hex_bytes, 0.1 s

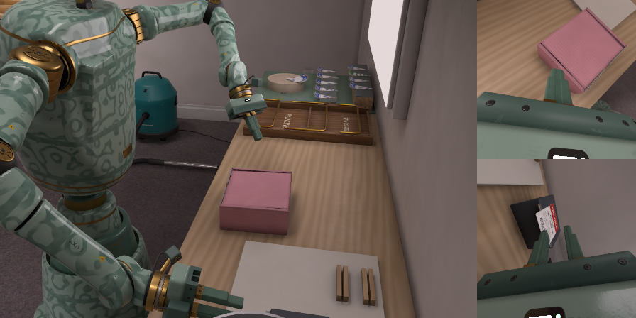R -5 613 614, 97 22 -9, 22 -98 -2, 26. L 58 566 1252, 35 71 -61, -88 2 -48, 0. Base. Camera 726, 0 46 89, 100 0 0

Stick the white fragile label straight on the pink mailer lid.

800800800800800800C2C800800800800800800FF8800800800
